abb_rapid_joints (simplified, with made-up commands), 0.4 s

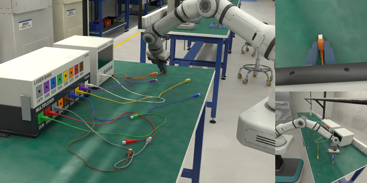R joints 8 60 62 -36 59 101, 751 -211 16, 0 -50 -86, -100 0 0, 11. Torso joints 421. Base. Camera -304 1319 521, 59 -74 -32, -78 -63 3
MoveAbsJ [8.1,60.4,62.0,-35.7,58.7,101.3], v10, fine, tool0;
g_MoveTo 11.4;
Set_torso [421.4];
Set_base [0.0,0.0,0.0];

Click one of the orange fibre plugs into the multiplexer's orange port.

MoveAbsJ [7.5,57.1,65.2,-35.9,57.5,99.0], v60, fine, tool0;
g_MoveTo 0.3;
